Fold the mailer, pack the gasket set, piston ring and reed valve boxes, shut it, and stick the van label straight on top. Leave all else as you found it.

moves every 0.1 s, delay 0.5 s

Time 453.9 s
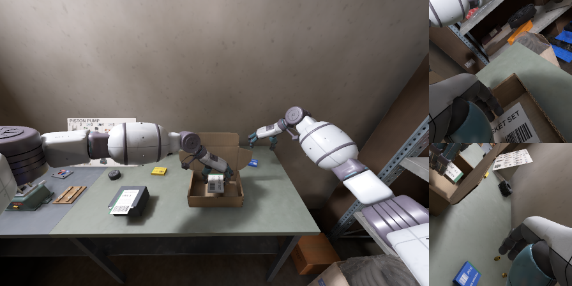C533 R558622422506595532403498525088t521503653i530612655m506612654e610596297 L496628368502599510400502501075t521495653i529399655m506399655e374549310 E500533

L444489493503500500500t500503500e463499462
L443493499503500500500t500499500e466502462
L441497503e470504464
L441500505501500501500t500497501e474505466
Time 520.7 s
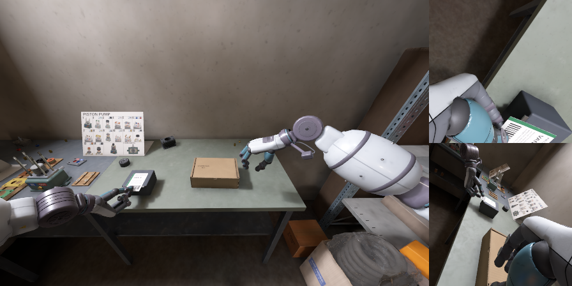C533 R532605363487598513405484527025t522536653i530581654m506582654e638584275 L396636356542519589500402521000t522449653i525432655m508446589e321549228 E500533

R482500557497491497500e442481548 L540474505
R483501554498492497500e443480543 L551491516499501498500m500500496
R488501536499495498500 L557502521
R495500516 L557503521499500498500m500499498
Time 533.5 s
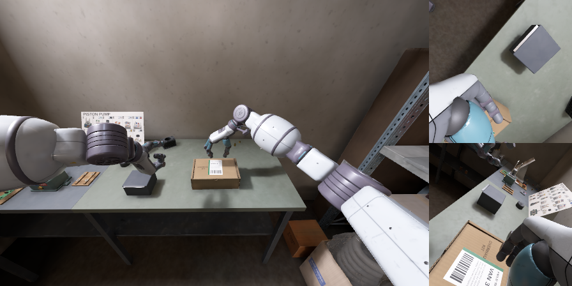C533 R501616400498600503400497507059t521518653i530597655m506598654e594584312 L438588367526520595500402520026t521474653i522410655m509445593e335532265 E500533

R544471482504510504500e543493466
R545471482504511504500e541491465
R544472482504511504500e539490464
R541474484503510504500e535490466
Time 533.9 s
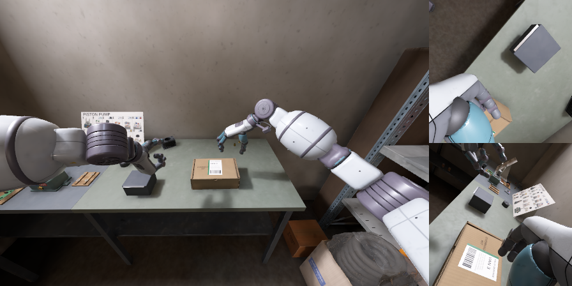C533 R518604393492599510403490521084t521506654i530611655m506610655e614582300 L438588367526520595500402520038t521482653i522402654m509445593e334532265 E500533

R526483490502506503500
R510494496
hold
hold
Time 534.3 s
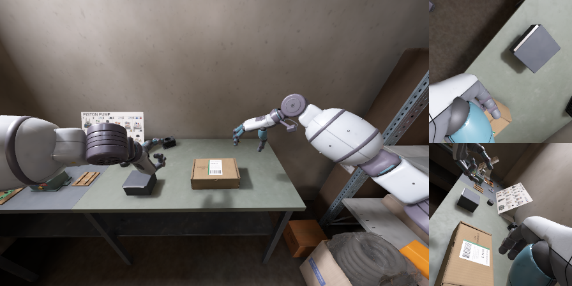C533 R536592386489598517408483534090t521503653i530613655m506613655e631579286 L438588367526520595500402520038t521482653i522402654m509445593e334532265 E500533

hold
hold
hold
R500500499 L501499498
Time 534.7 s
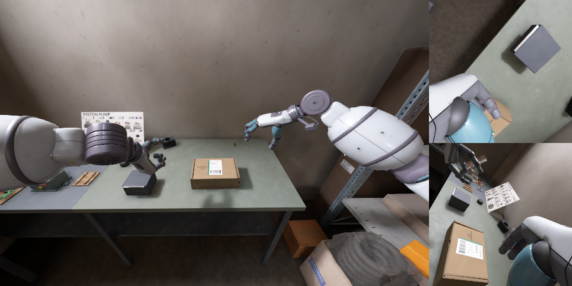C533 R543587384487597520410480539090t521503653i530613655m506613655e637577280 L438588366526520595500402520038t521482653i522402654m509445593e334532265 E500533

R499500499
L500500499
hold
hold
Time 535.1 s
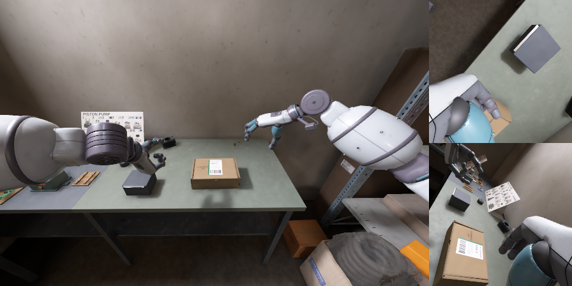C533 R543587384487597520410480539090t521503653i530613655m506613655e637577281 L438588366526520595500402520038t521482653i522402654m509445593e334532265 E500533

hold
hold
hold
hold
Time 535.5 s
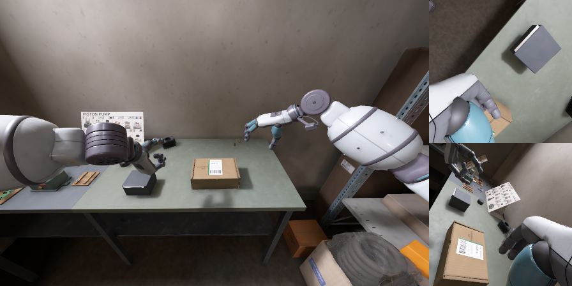C533 R542587383487597520410480539090t521503653i530613655m506613655e637577280 L439588366526520595500402520038t521482653i522402654m509445593e334531264 E500533

hold
hold
hold
hold
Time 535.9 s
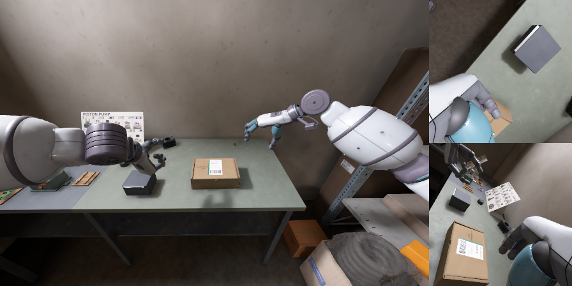C533 R542587383487597520410480539090t521503653i530613655m506613655e637577280 L439588366526520595500402520038t521482653i522402654m509445593e334532264 E500533

hold
hold
hold
hold
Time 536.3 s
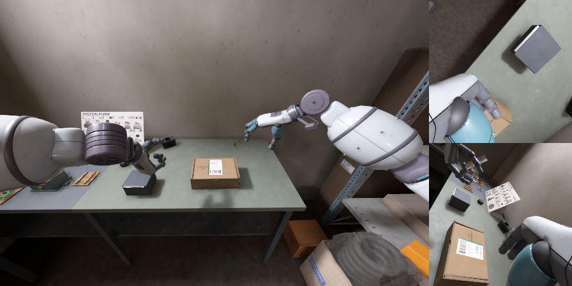C533 R542587383487597520410480539090t521503653i530613655m506613655e637577280 L439588366526520595500402520038t521482653i522402654m509445593e334532264 E500533

done
